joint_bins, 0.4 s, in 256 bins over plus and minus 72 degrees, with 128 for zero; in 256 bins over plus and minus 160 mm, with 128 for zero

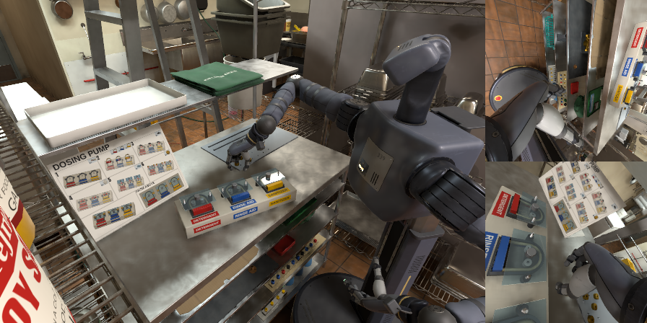R joints 99 75 -109 130 47 -72 77, 472 -320 117, 1 -6 -100, 97 -24 2, 24, tips 15 19 125, 15 72 125, 6 43 75, -10 40 66, -22 39 60. L joints -53 23 28 138 91 -79 61, 194 176 51, -14 -99 -5, -51 3 86, 96, tips 15 12 123, 21 -106 124, 4 -106 125, -13 -107 122, -28 -104 102. Torso joints 731. Base. Camera 608 601 771, -14 -82 -56, -98 18 -1

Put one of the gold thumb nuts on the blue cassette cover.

125 154 129 127 127 138 97 41 128 131 128 128 126 128 128 129 127 128 128 129 128 128 128 128 128 128 128 128 128 128 255 128 128 128 128 128 128 128 128 128 128 128 128 128 128 128 128 128 128 128
